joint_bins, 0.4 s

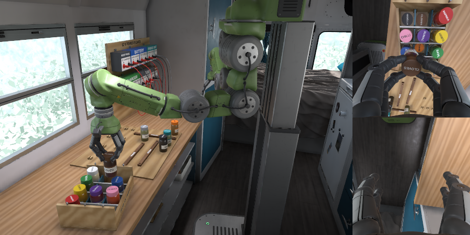R joints 80 -16 74 60 107 162 26, 151 -594 169, 0 0 -100, 100 2 0, 126, tips 18 -74 147, 18 74 147, -18 74 147, -18 -74 147. L joints 18 -6 82 38 119 150 -76, 506 335 193, 0 -1 -100, 100 6 -1, 18, tips 19 17 146, 18 -17 146, -18 -17 145, -18 17 146. Torso joints 707. Base. Camera 169 1059 634, 13 -92 -37, -99 -14 0

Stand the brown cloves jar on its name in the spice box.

128 128 128 128 128 128 128 255 128 128 128 128 128 128 128 128 128 128 128 128 158 188 80 104 147 104 117 8 128 128 128 128 128 128 128 128 128 128 128 128 128 128 128 128
